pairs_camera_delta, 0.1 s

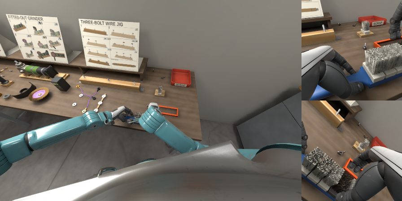R 9 90 558, 0 58 82, 18 -80 57, 64, tips 15 8 124, 21 87 125, 4 86 125. L -121 109 623, 61 54 58, -18 80 -57, 11, tips 17 -27 124, 16 -63 125, 7 -45 62. Base. Head -13 54. Camera 583, 0 -58 -81

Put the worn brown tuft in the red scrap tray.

R: position x=-2 y=+22 z=+29 rotation rx=-0.2 ry=-0.2 rz=+0.1 grip=+1 thumb thumb_x=+0 thumb_y=+0 thumb_z=+0 index index_x=+0 index_y=+0 index_z=+0 middle middle_x=+0 middle_y=+0 middle_z=+0 | L: position x=-1 y=+6 z=+7 rotation rx=-0.4 ry=-0.6 rz=+0.2 grip=-11 thumb thumb_x=+2 thumb_y=-40 thumb_z=-19 index index_x=+7 index_y=+38 index_z=-21 middle middle_x=+0 middle_y=+0 middle_z=+0 | base forward=+0 left=+0 turn_left=+0.0
